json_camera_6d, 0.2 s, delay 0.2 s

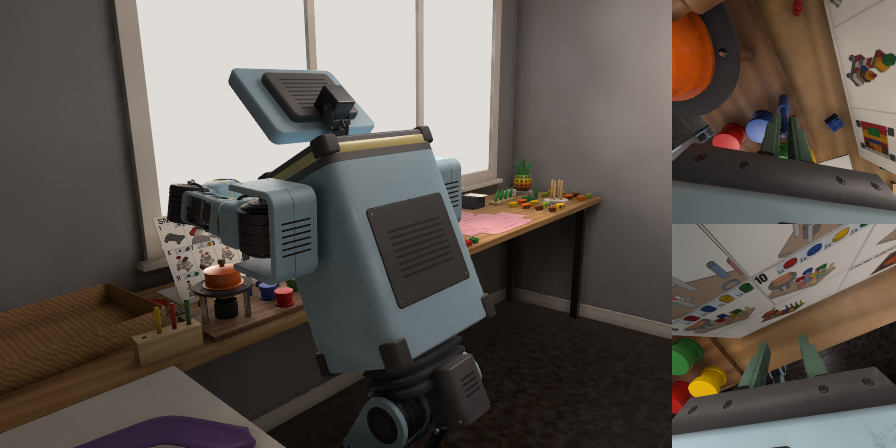R 37 102 1720, 4 97 22, 87 -14 48, 40. L -279 124 1573, 5 97 22, -10 -22 97, 11. Base. Camera 584, -4 -97 -22
{"right": {"position": [0.037, 0.102, 1.720], "rotation": [-0.497, -0.170, 0.851, 0.867, -0.143, 0.478], "gripper": 0.040}, "left": {"position": [-0.279, 0.124, 1.573], "rotation": [-0.994, 0.069, -0.087, -0.100, -0.216, 0.971], "gripper": 0.011}, "base": [0.000, 0.000, 0.000]}

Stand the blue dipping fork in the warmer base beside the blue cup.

{"right": {"position": [0.037, 0.102, 1.720], "rotation": [-0.497, -0.170, 0.851, 0.867, -0.143, 0.478], "gripper": 0.040}, "left": {"position": [-0.279, 0.124, 1.574], "rotation": [-0.993, 0.074, -0.092, -0.106, -0.211, 0.972], "gripper": 0.023}, "base": [0.000, 0.000, 0.000]}
